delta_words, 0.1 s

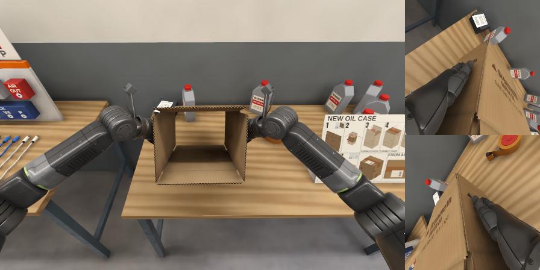R 61 437 491, -92 30 24, 39 72 57, 31, tips 56 104 74, 26 144 96, 4 155 100, -18 146 96, -40 122 85. L -79 432 487, 91 31 27, 41 -72 -56, 29, tips 56 -104 74, 27 -143 97, 5 -153 102, -17 -145 98, -39 -121 87. Base. Head 0 43. Camera 1482, 0 69 72, 100 0 0

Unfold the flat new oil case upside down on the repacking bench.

R left 4 up 22 near 1 tipnear 11 ccw 1 tipleft 1 close 16t501500500i500495505m500493507r500499502l500499501 L right 9 up 23 away 1 tipnear 11 cw 2 tipright 2 close 2i500501500m500505504r500504504l501500501 B500500500 E499500
